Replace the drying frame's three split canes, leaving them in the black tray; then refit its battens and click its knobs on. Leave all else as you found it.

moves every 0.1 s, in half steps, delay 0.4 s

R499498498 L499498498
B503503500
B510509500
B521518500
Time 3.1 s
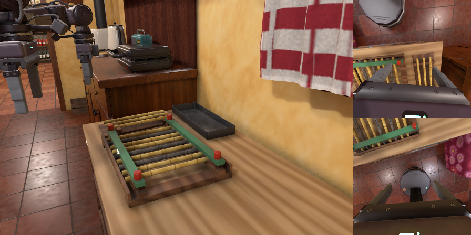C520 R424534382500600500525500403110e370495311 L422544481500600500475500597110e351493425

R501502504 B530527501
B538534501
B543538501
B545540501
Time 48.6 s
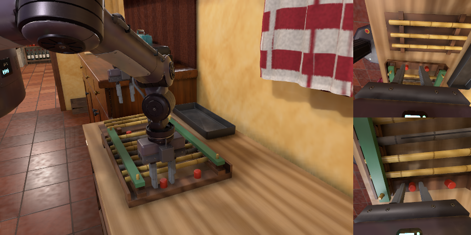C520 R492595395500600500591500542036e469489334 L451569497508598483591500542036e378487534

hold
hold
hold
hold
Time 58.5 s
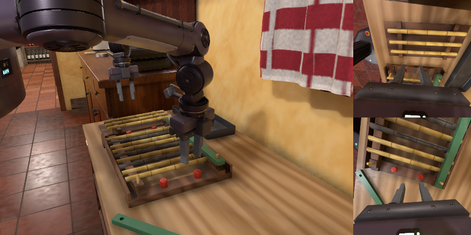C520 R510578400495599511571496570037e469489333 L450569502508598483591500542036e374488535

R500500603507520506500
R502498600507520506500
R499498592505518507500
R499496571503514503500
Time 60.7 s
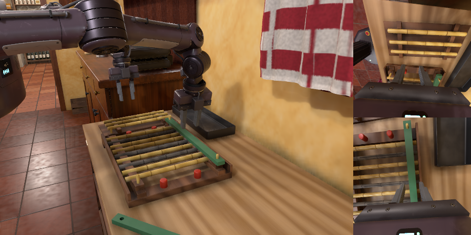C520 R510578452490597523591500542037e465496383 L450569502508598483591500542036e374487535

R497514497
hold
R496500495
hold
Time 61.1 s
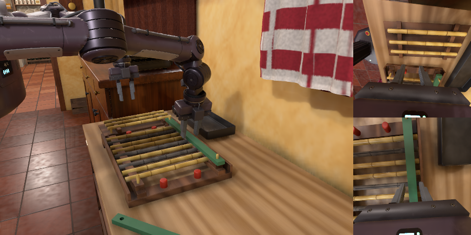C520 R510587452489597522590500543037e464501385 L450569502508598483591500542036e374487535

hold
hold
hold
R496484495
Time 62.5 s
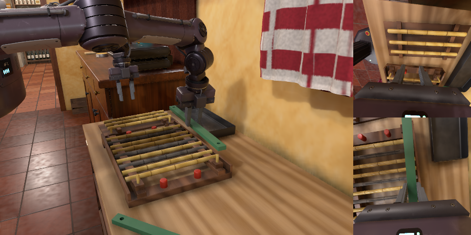C520 R514573447492597523594500535023e467494378 L450569502508598482591500542036e374487535

R555514413501540497500
R554524416501540497500
R551536421502538499500
R544554430502534499500
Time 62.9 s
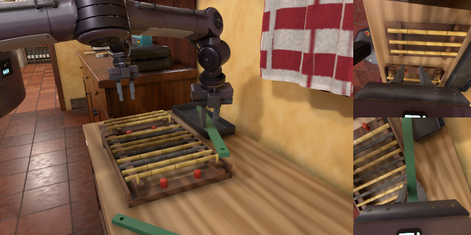C520 R526569429499597522600500505023e470491366 L450569502508598483591500542036e374488535

R537570441502528499500
R528580455502520499500
R517580470501514497500
R506564483
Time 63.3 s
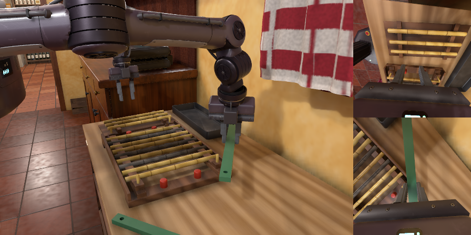C520 R539575411506597523597500474023e472496357 L450568502508598483591500542036e374488535

R499544492
R497524497500500500500
R495512498500502500514
R494504500
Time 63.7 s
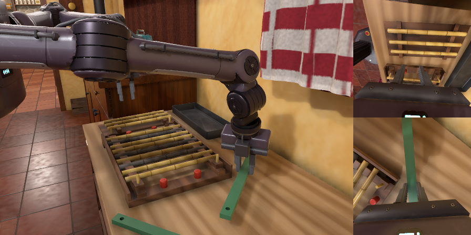C520 R546593401510597522591500458023e471506358 L450569502508598483591500542036e374488535

hold
R494498496
hold
hold
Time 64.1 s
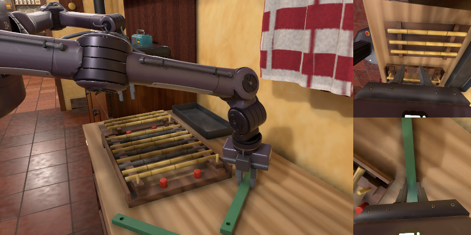C520 R547600401511597522590500457023e470511363 L450569502508598483591500542036e374488535

hold
hold
hold
hold
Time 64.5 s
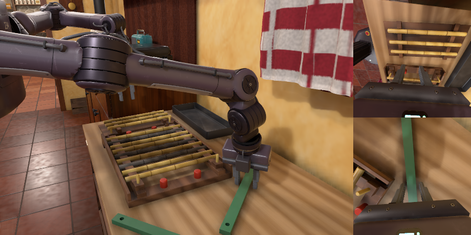C520 R547600401511597522590500457037e470511363 L450569502508598483591500542036e374488535

R491496499
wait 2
R494498496
hold
R494494496 L499498496499502498489
R492480497500498500500 L504498488503512497500
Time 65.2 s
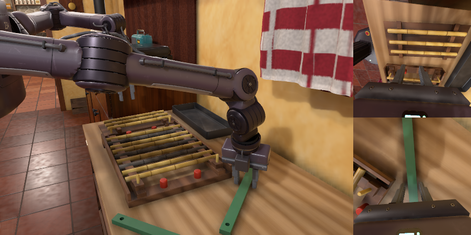C520 R547600401511597522590500457037e470511362 L450569502508598483591500542036e374488535

R490460495 L512498476506526498500
R483436489500494500500 L521498460507540497500
R475418479498486501500e504446443 L526498450511552494500
R459416471496476501500e502440433 L528498444512558493500
R445422461496468501500e494448427 L529498446511560496500e572474475
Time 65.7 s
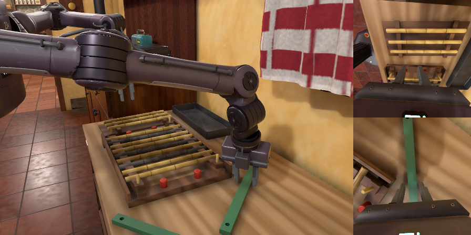C520 R547597401511597522591500458037e471510361 L451569501508598483593498536025e375487535

R433436453496458501500 L529498446509560496500e572468470
R427450449496452501500 L531500446509560496500e572470464
R421468444496450501500e476468432 L529506446510560498500e571480460
R421474444496448501500e471464436 L531504446508560499500e569482457
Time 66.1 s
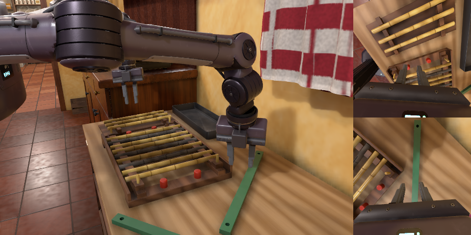C520 R540580396508597521596499471037e472498346 L457569490506599488600494496025e387483532

R421482444499448503500e472474442 L529510446508560499500e567486451
R428490450499454503500e473478452 L528516449508560499500e566490447
R445496461499466503500e480478469 L528526449506558500500e564496444
R463496476501476502500 L527534453507554502500
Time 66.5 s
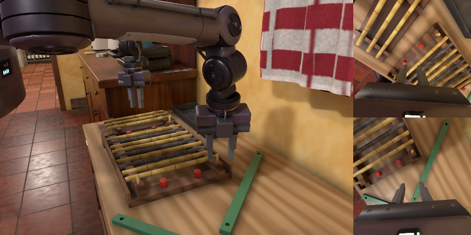C520 R525570384500598520600498506037e467489327 L464569478503600494587494450025e402477524

R478498487501484502500 L520540467504540500500
R486498492500492500500 L510540481502522499500
L502530493500510500500
L497516499
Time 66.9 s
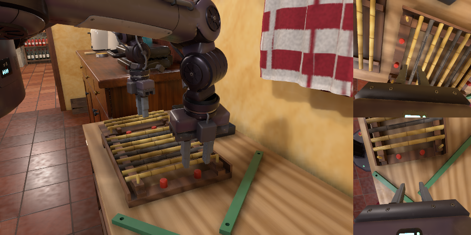C520 R511568374493598518593499536037e460484315 L471574467501600499556499417025e416474513

L498506501
hold
hold
hold
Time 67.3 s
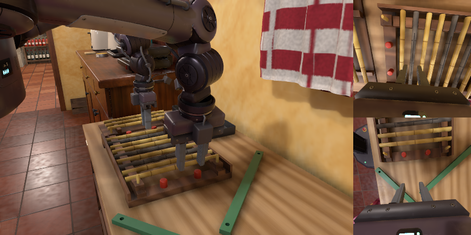C520 R509568373492598518591499542037e459483312 L473582463499600500542501409025e424477506

hold
hold
R501500502 L497498503
R501500504 L498498505
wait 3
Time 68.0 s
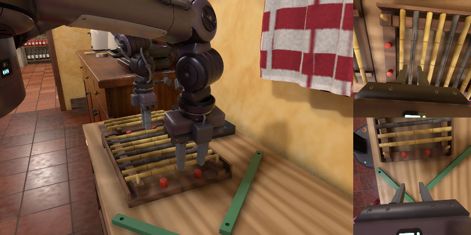C520 R509568373492598518591499541037e459483313 L474583463500600500542500409025e424478506

L496516501
L496532501
L498538501
L498536501501500497475
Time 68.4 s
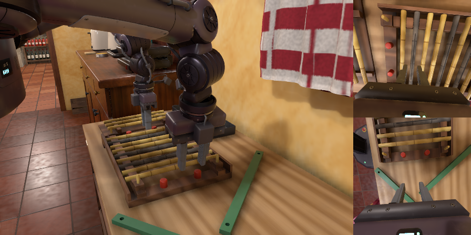C520 R509568373492598518591499541037e459483313 L473582463500600500542500409025e424478507

L498526501
L498514501
hold
hold
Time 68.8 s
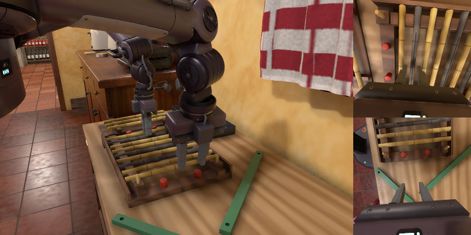C520 R510568373492598518591499541037e459483313 L473589463500600501542501409025e425481506

hold
hold
hold
L496482501
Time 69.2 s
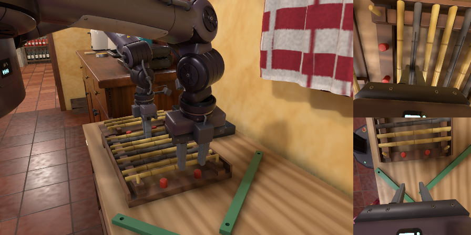C520 R509568373492598518591499541037e459483313 L473592463501600501542500409013e426483506

L499460503500498500500
L509436512501490497500
L518428525502482495500e481464507
L534448545502466489500e483478511
L551472562503452484500e488498513
L558488568502448482500e492510514
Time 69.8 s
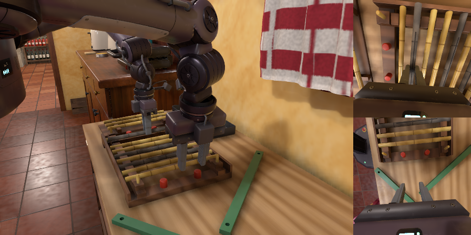C520 R510568373492598518591499542037e459483313 L474586464501600501543500410013e425481507

L559496570501448480500e494516513
L556498569500448478500e494518513
L556496569499448479500e497518510
L556496569496450478500e499522509
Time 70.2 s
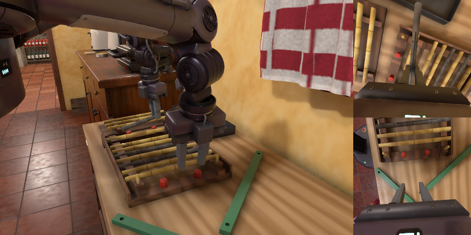C520 R509568373492598518591499541037e459483313 L483577475509599504567497426013e421476510

R498498501 L556498569495450476500e500520506
L556498569493450477500
L555496567491450476500
L557494566490450474500
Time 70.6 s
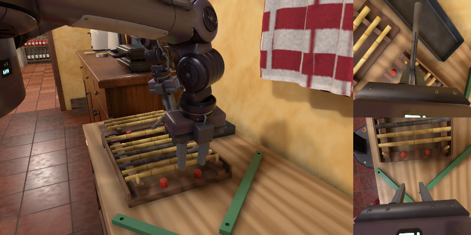C520 R509568373492598518591499541037e459483313 L496576490522597510590484459013e419480513

L555498567488452475500
L553508566488454475500
L549518561489460476500
L535528540492472484500
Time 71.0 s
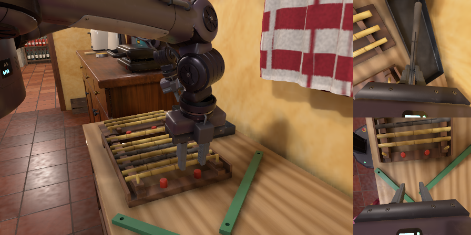C520 R510568373492598518591499541037e459483313 L509576505534593515594466497013e418484515

L519532521494484489500
L505524507
L498514501
L497506499
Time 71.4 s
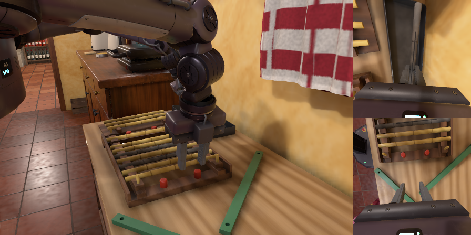C520 R510568374492598518591499541037e459483313 L521579520544588520582452530013e419492515

hold
hold
hold
hold
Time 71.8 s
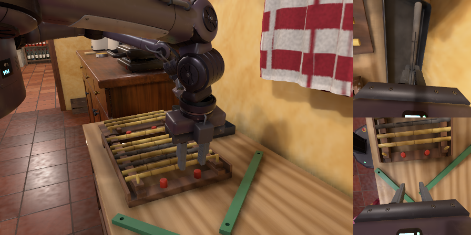C520 R509568374492598518591499541037e459483313 L522584521546586520579450535013e420496515

hold
L497496497
hold
L497498499
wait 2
L505512502
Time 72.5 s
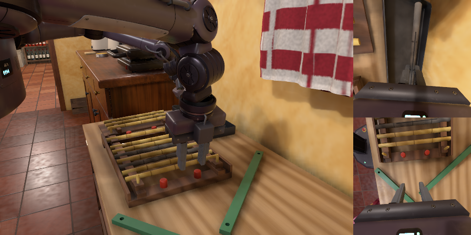C520 R509568374492598518591499541037e459483313 L522584521546586520579450534013e420496515

L515526505
L520540507
L523542509
L518536508
L513526506500502500510
L506518504500500500509
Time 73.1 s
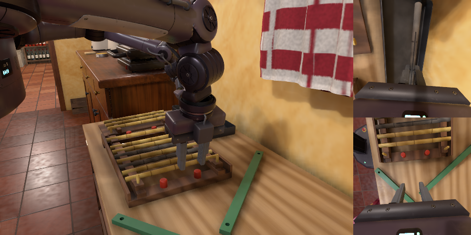C520 R509568373492598518591499541037e459483313 L524587522546587520579450534013e423498513

L503508503
L500502500
hold
hold
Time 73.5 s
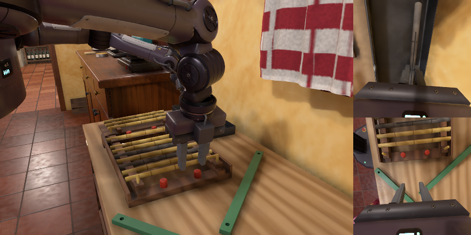C520 R510568374492598518591499541037e459483313 L529596523546587520580450534013e428505506

hold
hold
hold
hold
